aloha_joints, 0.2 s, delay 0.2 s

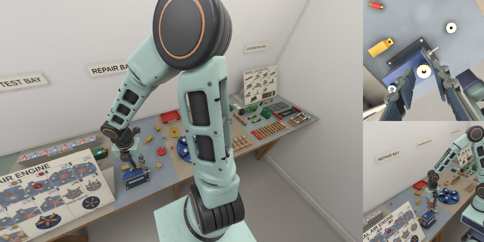R joints 8 21 47 130 -25 38 77, 326 199 141, 0 0 -100, -34 -94 0, 33. Torso joints 425. Base. Camera -5 104 714, 65 -27 -71, -38 -92 0
[0.132, 0.368, 0.813, 2.266, -0.436, 0.661, 1.343, 0.24, 0.425, 0.000, 0.000, 0.000]

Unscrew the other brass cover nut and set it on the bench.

[-0.036, 0.323, 0.619, 2.268, -0.317, 0.630, 2.070, 0.24, 0.426, 0.000, 0.000, 0.000]
